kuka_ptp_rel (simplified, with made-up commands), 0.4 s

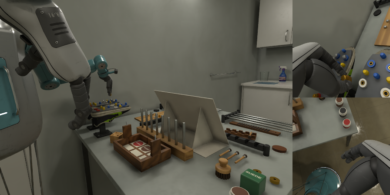R joints 84 18 -69 84 -84 95 -114, 413 -5 378, -72 23 -65, 69 19 -70, 96, tips 15 -12 123, 21 106 124, 4 106 125. L joints -48 31 75 114 23 -97 69, 24 703 256, -2 3 -100, 40 -91 -3, 4, tips 16 -34 124, 16 -60 125, 7 -45 63. Torso joints 433. Base. Camera 655 -189 416, -38 91 -18, 92 38 -4

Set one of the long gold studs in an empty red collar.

R: PTP_REL {A1 0.02, A2 -0.07, A3 -0.02, A4 -0.05, A5 -0.01, A6 0.00, A7 0.02}
L: PTP_REL {A1 -0.25, A2 -8.11, A3 -1.97, A4 10.90, A5 -1.96, A6 -3.22, A7 2.52}
L: GRIP(0.0)
